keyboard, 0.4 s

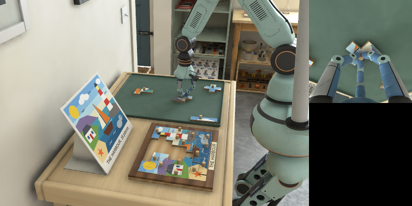R 131 698 1371, 0 100 0, -100 0 0, 8, tips 0 -10 146, 11 6 146, -11 6 146. Base. Camera 729, 0 48 88, 100 1 0

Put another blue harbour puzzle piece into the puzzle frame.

> r4 x8
